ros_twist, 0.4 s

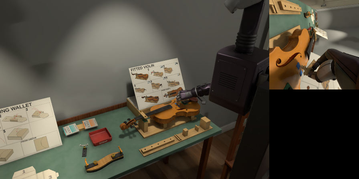R 473 -221 142, 71 -6 -70, 26 95 18, 0, tips 13 32 104, 14 43 105, 5 37 56, -8 35 50, -18 34 45. Base. Camera -255 787 903, 66 -57 -49, -65 -76 -1

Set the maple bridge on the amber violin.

twist: {linear: {x: 0.001, y: 0.015, z: -0.002}, angular: {x: -0.11, y: 0.05, z: 0.00}}
gripper: {position: 0.000}
thumb: {thumb_x: 0.000, thumb_y: 0.000, thumb_z: 0.000}
index: {index_x: 0.000, index_y: 0.000, index_z: 0.000}
middle: {middle_x: 0.000, middle_y: 0.003, middle_z: -0.002}
ring: {ring_x: 0.000, ring_y: 0.002, ring_z: -0.002}
little: {little_x: 0.000, little_y: 0.000, little_z: 0.000}
cmd_vel: {linear: {x: 0.000, y: 0.000}, angular: {z: 0.000}}
